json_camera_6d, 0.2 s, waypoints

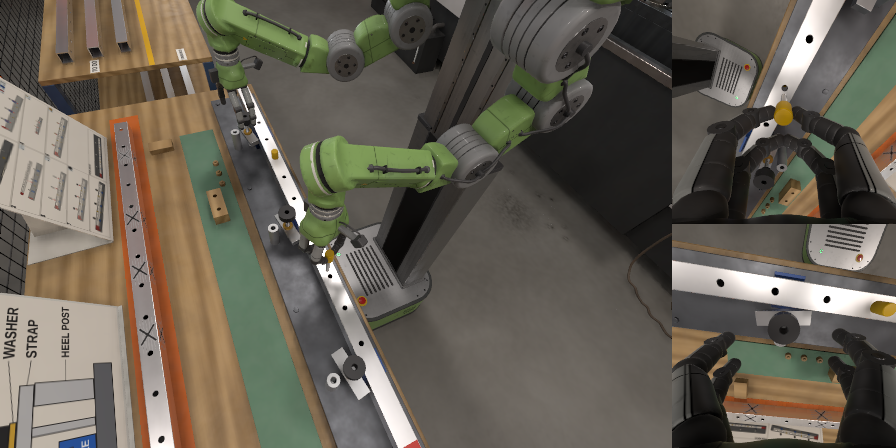R -286 -331 935, -8 56 82, 55 71 -43, 109, tips 18 -63 147, 18 62 147, -18 62 147, -18 -62 147. L -29 55 684, -8 56 83, -65 60 -47, 14, tips 19 14 146, 18 -16 146, -18 -5 145, -18 5 145. Base. Camera 752, 8 -56 -83
{"right": {"position": [-0.286, -0.331, 0.935], "rotation": [0.828, -0.420, 0.371, 0.554, 0.714, -0.428], "gripper": 0.109, "thumb": [0.018, -0.063, 0.147], "index": [0.018, 0.062, 0.147], "middle": [-0.018, 0.062, 0.147], "ring": [-0.018, -0.062, 0.147]}, "left": {"position": [-0.029, 0.055, 0.684], "rotation": [0.756, 0.573, -0.316, -0.650, 0.601, -0.466], "gripper": 0.014, "thumb": [0.019, 0.014, 0.146], "index": [0.018, -0.016, 0.146], "middle": [-0.018, -0.005, 0.145], "ring": [-0.018, 0.005, 0.145]}, "base": [0.000, 0.000, 0.000]}

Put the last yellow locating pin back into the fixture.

{"right": {"position": [-0.286, -0.331, 0.935], "rotation": [0.832, -0.417, 0.366, 0.549, 0.716, -0.431], "gripper": 0.109, "thumb": [0.018, -0.063, 0.147], "index": [0.018, 0.063, 0.147], "middle": [-0.018, 0.063, 0.147], "ring": [-0.018, -0.063, 0.147]}, "left": {"position": [-0.024, 0.065, 0.687], "rotation": [0.761, 0.568, -0.313, -0.644, 0.601, -0.474], "gripper": 0.000, "thumb": [0.019, 0.001, 0.140], "index": [0.018, 0.004, 0.138], "middle": [-0.018, 0.011, 0.137], "ring": [-0.018, -0.011, 0.137]}, "base": [0.000, 0.000, 0.000]}
